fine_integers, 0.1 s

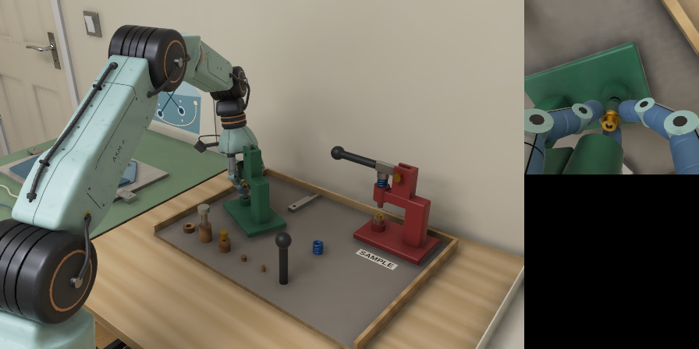R 556 120 77, -8 -21 -98, 97 19 -12, 16, tips 0 -17 146, 14 8 146, -14 8 146. Base. Camera -285 -564 653, 71 54 -45, 59 -81 -3
55555,12043,7688,19235,23694,-3227,1647,0,-1705,14576,1361,778,14617,-1366,828,14585,0,0,0

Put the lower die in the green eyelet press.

55555,12042,7488,19237,23692,-3229,204,0,-577,14024,-227,-131,13706,74,-69,13734,-7,13,0
